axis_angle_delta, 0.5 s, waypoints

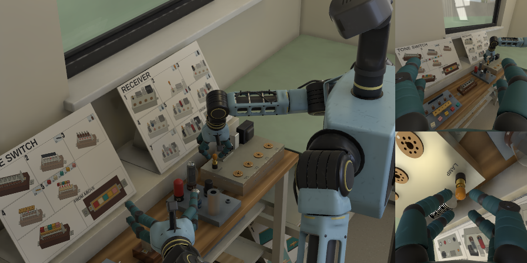R 562 -310 105, 19 -28 -94, 82 57 0, 23, tips 18 -20 131, 19 19 131, -19 19 131, -19 -19 131. L 361 376 420, 63 -78 -7, -78 -63 -2, 112, tips 19 66 131, 19 -66 131, -19 -66 131, -19 66 131. Base. Camera -176 1293 1241, 38 -77 -52, -90 -43 -2

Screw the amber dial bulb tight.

right position: 0.6 1.7 0.0; rotation: 0.00 0.00 1.00 70.8; gripper: 2.3; thumb: 0.0 0.0 0.0; index: 0.0 0.0 0.0; middle: 0.0 0.1 0.0; ring: 0.0 -0.1 0.0
left position: 0.0 0.0 0.0; rotation: 0.77 -0.02 0.64 0.1
base: 0.0 0.0 0.0
